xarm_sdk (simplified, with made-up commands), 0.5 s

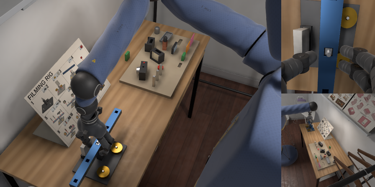R 582 183 121, -1 -2 -100, -95 -31 2, 40, tips 0 -32 176, 15 31 178, -15 31 178. Base. Camera 21 590 1156, 43 -52 -73, -77 -64 0
arm.set_servo_cartesian([582.3, 182.7, 121.2, 179.1, -1.0, -71.9])
arm.set_gripper_position(225)
arm.move_thumb(0.0, -31.9, 176.1)
arm.move_index(15.2, 30.8, 178.0)
arm.move_middle(-15.2, 30.9, 177.9)
base.move(0.0, 0.0, 0.0)

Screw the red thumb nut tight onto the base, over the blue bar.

arm.set_servo_cartesian([593.5, 137.5, 171.5, 179.2, -1.0, -70.0])
arm.set_gripper_position(227)
arm.move_thumb(0.0, -32.0, 176.0)
arm.move_index(15.2, 31.5, 177.6)
arm.move_middle(-15.2, 31.1, 177.2)
base.move(-0.1, 0.1, 0.0)
